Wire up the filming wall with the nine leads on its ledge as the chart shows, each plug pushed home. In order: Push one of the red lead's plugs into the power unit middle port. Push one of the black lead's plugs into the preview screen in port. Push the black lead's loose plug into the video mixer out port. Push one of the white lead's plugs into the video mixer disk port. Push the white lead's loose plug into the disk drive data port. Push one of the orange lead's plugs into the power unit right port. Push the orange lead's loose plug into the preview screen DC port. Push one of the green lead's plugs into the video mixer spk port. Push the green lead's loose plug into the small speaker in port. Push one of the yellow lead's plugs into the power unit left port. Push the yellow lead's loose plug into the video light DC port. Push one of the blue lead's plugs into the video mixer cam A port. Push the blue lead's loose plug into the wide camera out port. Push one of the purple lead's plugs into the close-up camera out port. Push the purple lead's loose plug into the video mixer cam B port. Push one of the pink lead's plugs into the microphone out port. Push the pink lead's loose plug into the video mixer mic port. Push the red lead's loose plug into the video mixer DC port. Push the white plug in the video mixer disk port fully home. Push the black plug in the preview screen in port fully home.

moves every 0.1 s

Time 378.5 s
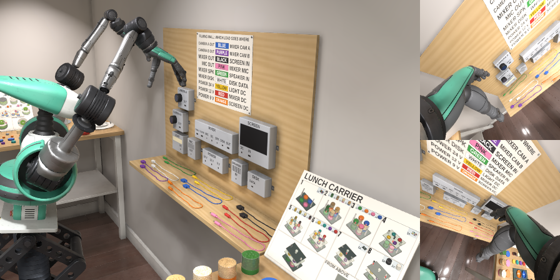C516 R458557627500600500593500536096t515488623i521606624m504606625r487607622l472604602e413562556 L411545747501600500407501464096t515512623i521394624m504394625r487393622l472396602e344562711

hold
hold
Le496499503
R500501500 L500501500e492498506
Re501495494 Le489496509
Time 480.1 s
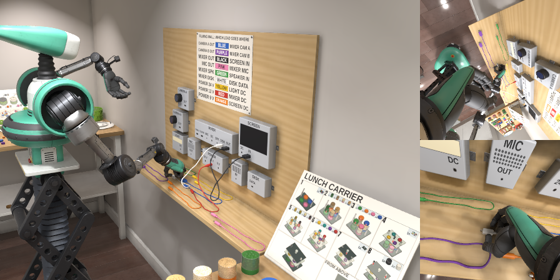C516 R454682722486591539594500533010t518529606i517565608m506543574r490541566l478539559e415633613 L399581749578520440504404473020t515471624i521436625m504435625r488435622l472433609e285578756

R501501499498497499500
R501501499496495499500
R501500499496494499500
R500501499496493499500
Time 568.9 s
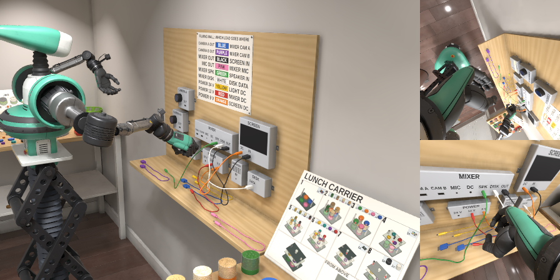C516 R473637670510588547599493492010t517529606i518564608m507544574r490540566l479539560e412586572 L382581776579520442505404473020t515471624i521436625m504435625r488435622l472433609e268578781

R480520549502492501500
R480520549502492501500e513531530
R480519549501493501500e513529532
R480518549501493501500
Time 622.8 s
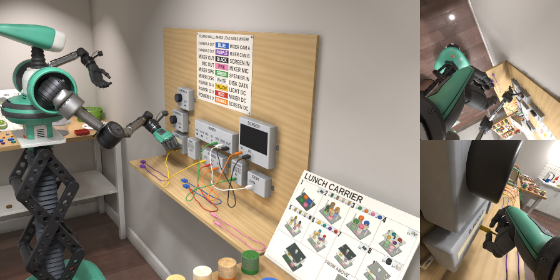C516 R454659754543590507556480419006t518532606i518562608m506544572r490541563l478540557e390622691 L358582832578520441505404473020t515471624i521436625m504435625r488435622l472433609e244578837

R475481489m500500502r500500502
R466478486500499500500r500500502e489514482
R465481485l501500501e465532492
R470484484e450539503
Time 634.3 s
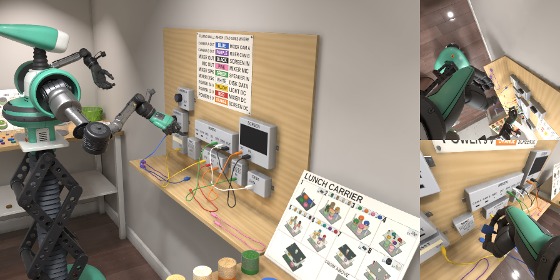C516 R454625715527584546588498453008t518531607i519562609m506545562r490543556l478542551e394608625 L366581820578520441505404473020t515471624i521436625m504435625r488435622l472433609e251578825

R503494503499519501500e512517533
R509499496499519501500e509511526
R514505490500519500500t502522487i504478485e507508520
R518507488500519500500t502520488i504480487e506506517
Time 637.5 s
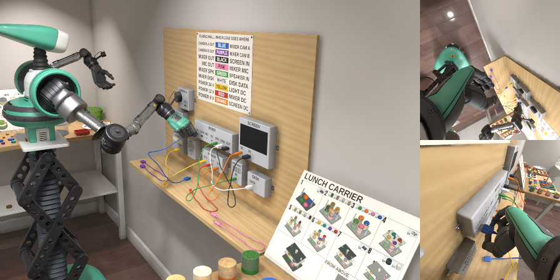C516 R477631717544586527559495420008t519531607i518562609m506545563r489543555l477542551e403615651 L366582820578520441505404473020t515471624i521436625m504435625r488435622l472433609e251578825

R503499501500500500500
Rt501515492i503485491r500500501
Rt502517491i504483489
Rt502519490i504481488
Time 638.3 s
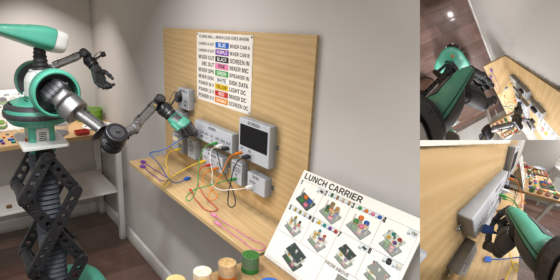C516 R477631717544586527559495420008t518531607i518562609m506545563r489543556l477542551e403615652 L365581819578520441505404473020t515471624i521436625m504435625r488435622l472433609e251578825

R504500504500503500500
R505500504500503500500
R505500504500503500500
R506500505501503500500
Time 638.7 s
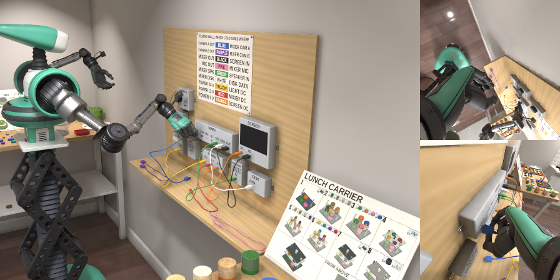C516 R478631717545586525556495417008t517531607i518562609m506545563r489543556l477542551e403615655 L365581819578520441505404473020t515471624i521436625m504435625r488435622l472433609e251578825

R507500506
R507500506
R508500506
R508500507
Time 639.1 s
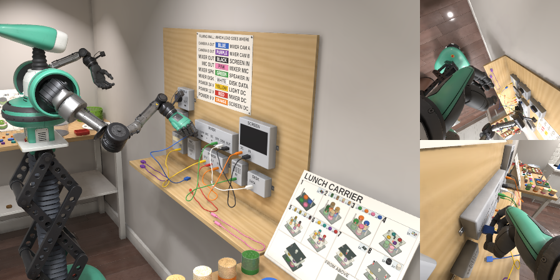C516 R479631718545586525554496416008t516531607i518562609m506545563r489543556l477542551e404615657 L365581819578520441505404473020t515471624i521436625m504435625r488435622l472433609e251578825

R508500506
R508500506
hold
R507501505
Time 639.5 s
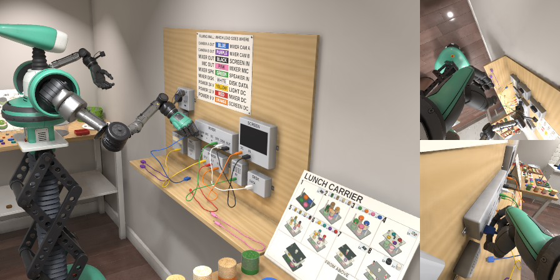C516 R480631719545586525554496416008t516531607i518562609m506545563r489543556l477542551e404614658 L365581819578520441505404473020t515471624i521436625m504435625r488435622l472433609e251578825

hold
hold
R505501503500497500500
R502501501500494500500
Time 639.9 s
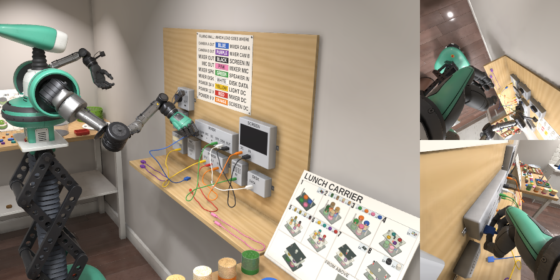C516 R480631719545586525555496417008t516531607i518562609m506545563r489543556l477542551e404614657 L365581819578520441505404473020t515471624i521436625m504435625r488435622l472433609e251578825

R500501500500492500500e499497485
R498501499499492501500
R498501500499495501500
Rt502523486i505477485r500500499
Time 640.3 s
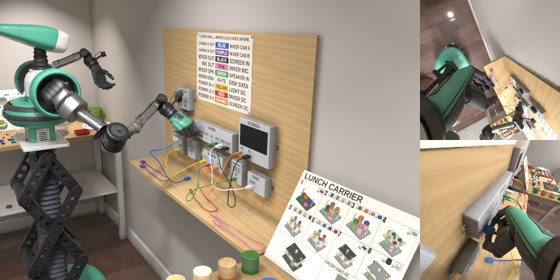C516 R479631719542586529562495422008t518531607i518562609m506545563r489543556l477542551e404614652 L366581820578520441505404473020t515471624i521436625m504435625r488435622l472433609e251578825

R498500501500499500500t502524485i506477484
Rt502525484i506476483
hold
R499499500500500500500
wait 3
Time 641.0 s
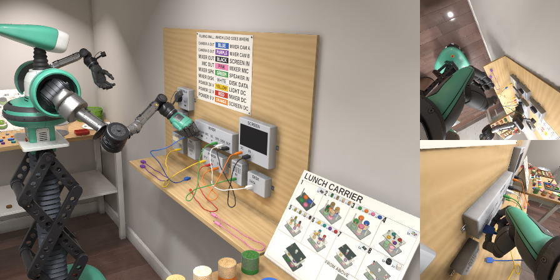C516 R479631719542586529563495422008t518531607i518562609m506545563r490543555l477542551e404614652 L366582820578520441505404473020t515471624i521436625m504435625r488435622l472433609e251578825

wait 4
Rt501524486i505477484
R499500500t500512494i502487494
Rt500499500i500499500
R498501500i500501500
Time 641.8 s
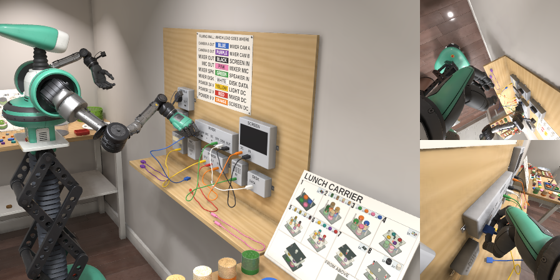C516 R479631719542586529563495422009t518530607i518562609m506545563r490543555l477542551e404614652 L366581820578520441505404473020t515471624i521436625m504435625r488435622l472433609e251578825

Rt500498500i500502500
Rt500498500i500502500
Rt500496500i500503500
Rt499495500i499506499m500499505r500499502l500500502
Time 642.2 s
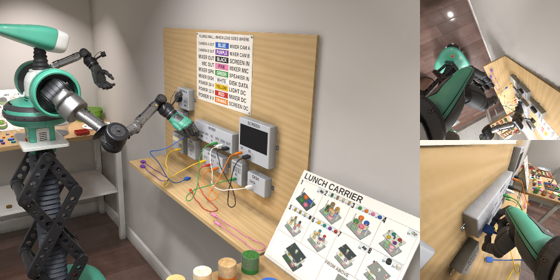C516 R479631719542586529563495422014t518527607i517566609m506545563r490543556l477542551e403614652 L366582820578520441505404473020t515471624i521436625m504435625r488435622l472433609e251578825

Rt499497499i499505498m500499506r500498506l501498505
R500499499t499499499i500502499m500500506r500499504l501498506
Rm500500506r500499506l501499503
Ri500499500m500499505r500499505l500500502
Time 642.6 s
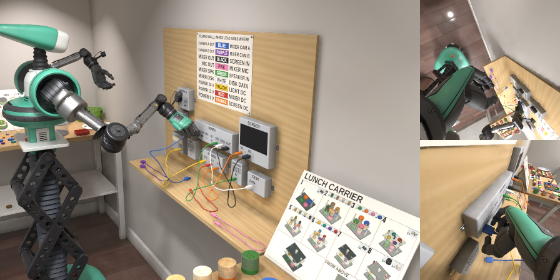C516 R479631718542586529563495422017t517525606i517569608m506544571r490541562l478540556e403614652 L366581820578520441505404473020t515471624i521436625m504435625r488435622l472433609e251578825

Rm500499504l500500502
hold
Rr500500501l501500501
R497496498
R491490495l501499501
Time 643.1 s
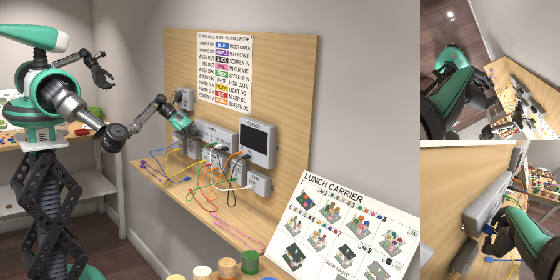C516 R478630718542586529563495422017t517525606i517569608m506543574r490540566l478540558e403614651 L366582820578520441505404473020t515471624i521436625m504435625r488435622l472433609e251578825

R482484489500498501500
R473480483501497501500
R465482485501496500500
R459487491501495500500e491497475
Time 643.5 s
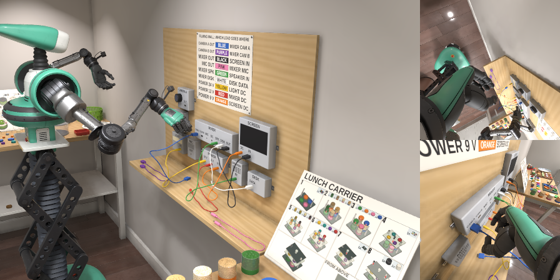C516 R468623713541586531566496425017t517525606i517569608m506543574r490540566l479539559e401613643 L366581820578520441505404473020t515471624i521436625m504435625r488435622l472433609e251578825

R458497506500494501500e493501487
R462508522500494501500e496508505
R468520532501494501500e496514514
R474529533501494501500e494516515
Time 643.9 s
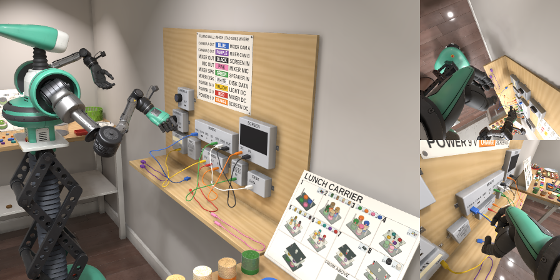C516 R452626719538586535572497431017t517525606i517569608m506543574r490540566l479539559e399615642 L365581820578520441505404473020t515471624i521436625m504435625r488435622l472433609e251578825

R483537523501494501500e491514505
R494545509501494501500e488509492
R502551498501495501500e486506483
R507551493501495500500e486503482
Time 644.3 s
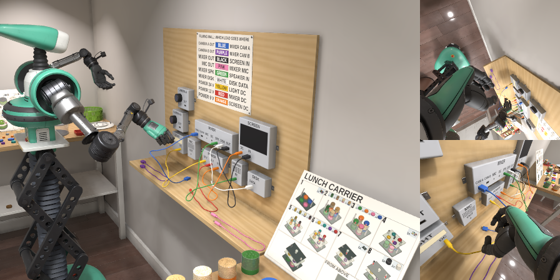C516 R448644725534586539577499437017t517525606i517569608m506543574r490540566l479539559e394620640 L365582820578520441505404473020t515471624i521436625m504435625r488435622l472433609e251578825

R513549489501494500500e488499481
R520545484501494501500e491496481
R526539481501495501500e495494484
R531532481501496500500
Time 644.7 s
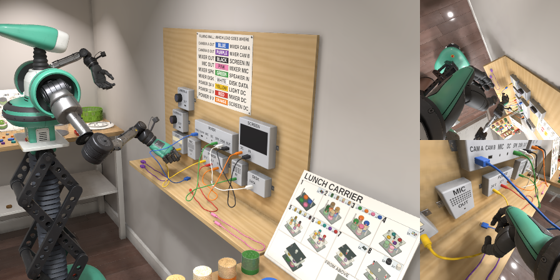C516 R455663720529586543582500443017t517525606i517569608m506543574r490540566l479539559e391619633 L365582820578520441505404473020t515471624i521436625m504435625r488435622l472433609e251578825

R529529486501497500500
R523529495
R516528502
R512524504
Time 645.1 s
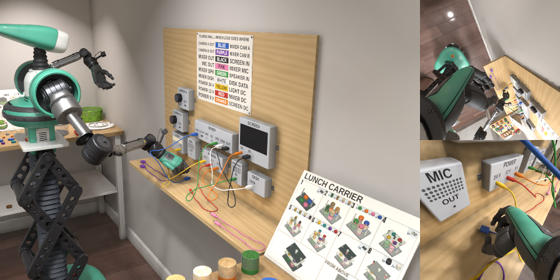C516 R464674717528585544584501445017t517525606i517569608m506543574r490540566l479539559e390621636 L366581819578520441505404473020t515471624i521436625m504435625r488435622l472433609e251578825

R508517503
hold
R501501500
hold
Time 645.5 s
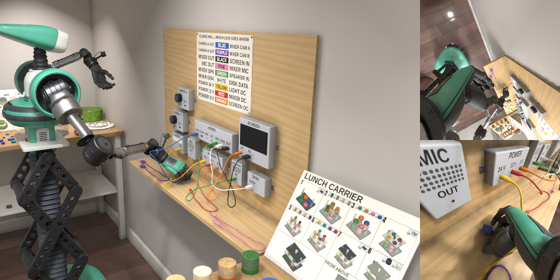C516 R467680718528585544584501445017t517525606i517569608m506543574r490540566l479539559e390623638 L366581820578520441505404473020t515471624i521436625m504435625r488435622l472433609e251578825

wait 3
R500500501
hold
hold
R501500499
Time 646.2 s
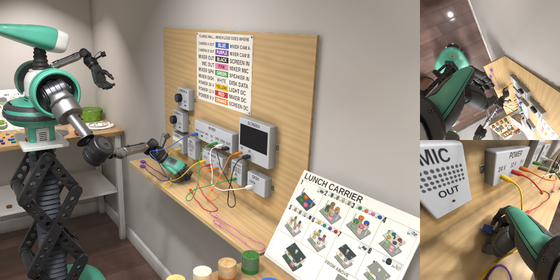C516 R467680719528585544584501445017t517525606i517569608m506543574r490540566l479539559e390623639 L366581820578520441505404473020t515471624i521436625m504435625r488435622l472433609e251578825

R504506497499503500500
R507512495499505499500
R506514497500504499500
R503511499500502500500e501502505
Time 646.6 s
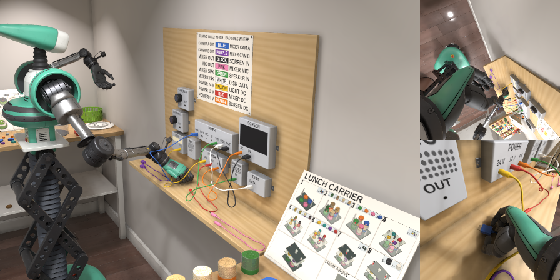C516 R469685717531585542581500441017t517525606i517569608m506543574r490540566l479539559e389625641 L366582820578520441505404473020t515471624i521436625m504435625r488435622l472433609e251578825

R500506499e502499502
R500502499l500500501
hold
Rt499501500
Rl501500500
R500503500t500505500i501495500
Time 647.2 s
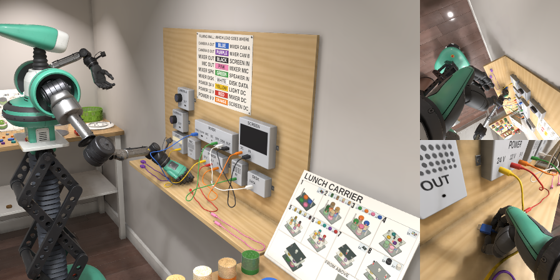C516 R469685717531585542581500441016t518525606i517569608m506543574r490540566l479539560e390624642 L365582820578520441505404473020t515471624i521436625m504435625r488435622l472433609e251578825

R501503501
R501503502i501495500
R501503501i500495500
Ri500495500
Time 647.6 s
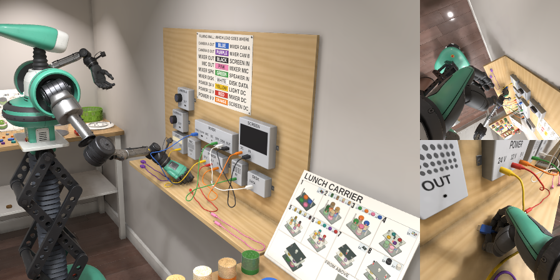C516 R469686718531585542581500441009t518529606i518563608m506543574r490540566l479539560e390625642 L365581820578520441505404473020t515471624i521436625m504435625r488435622l472433609e251578825

Rt499502499i500495498l500500499
Rt501513495i503487493m500500497r500500498l500500498
Rt502522489i505479487r500500497l500500497
R498498499t502524487i504477485m500500497r500500497
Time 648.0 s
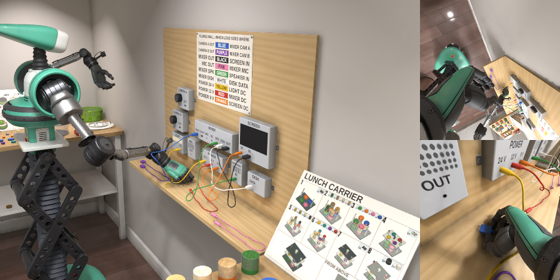C516 R469686718531585542581500441008t519530606i518562608m506544571r490540563l479539557e390625642 L365581820578520441505404473020t515471624i521436625m504435625r488435622l472433609e251578825

R495489498i504477485m500500497r500500497l501501497
R493477497t502523487i505478486m500500497r500500497
R493469495t501519490i503481489m500500497l501501498
R494474496t501517491i504483490m500500497r500501497l500500498
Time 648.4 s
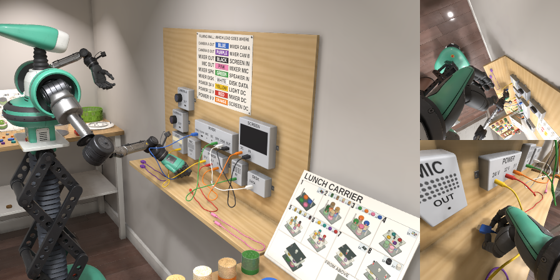C516 R467678716531585542581500441007t519530607i518562609m506544568r490540561l479540555e390622638 L366582820578520441505404473020t515471624i521436625m504435625r488435622l472433609e251578825

R496487498t501520489i504480488m500500497l500500498
Rt501519489i504481488m500500497r500501497l500500498
Rt500515493i503485492m500500497r500501497l500501498
Rt500513494i502487493l500501498
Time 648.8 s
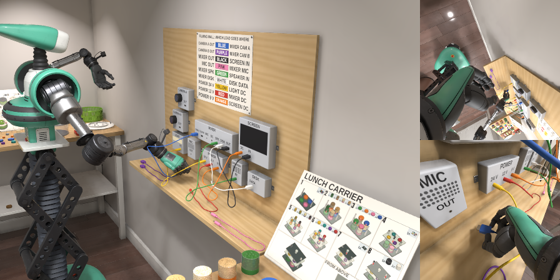C516 R466674716531586542581500441007t519530607i518562609m507544564r490541557l478541552e390621636 L366582820578520441505404473020t515471624i521436625m504435625r488435622l472433609e251578825

Rm500501498r500501499
R499497500r500502499l500501499
R497487499500502500500
R495476497500503500500e504492493
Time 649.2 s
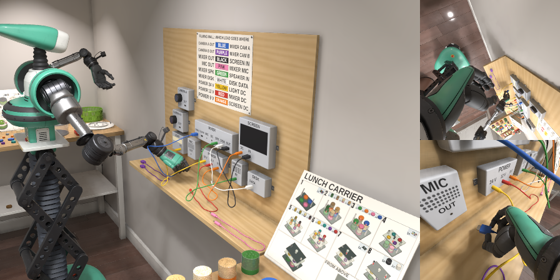C516 R465671715532585541580500439008t519530607i518562609m506545562r490543555l478542551e390621636 L366581820578520441505404473020t515471624i521436625m504435625r488435622l472433609e251578825

R493469496500503499500
R492468495499503499500t500515492i503484491
R492468496499504500500t501518490i504482489
R493467496500504500500t501520489i503480487
